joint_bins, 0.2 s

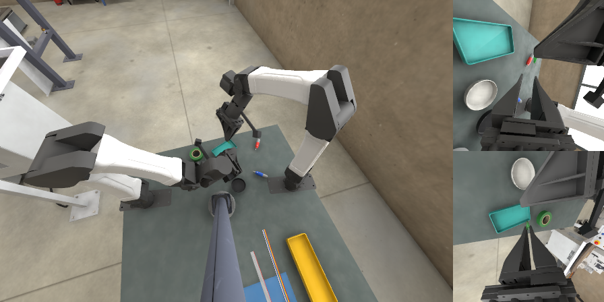R joints 36 8 104 60 58 3, 244 -51 107, -22 50 -84, -53 67 53, 6. L joints 88 -2 145 -18 119 -87, 196 -63 91, 52 -69 -51, 6 -56 83, 22. Camera -95 -7 627, 48 -5 -88, -11 -99 0

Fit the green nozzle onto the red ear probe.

128 128 128 128 128 128 12 115 119 129 130 110 131 76
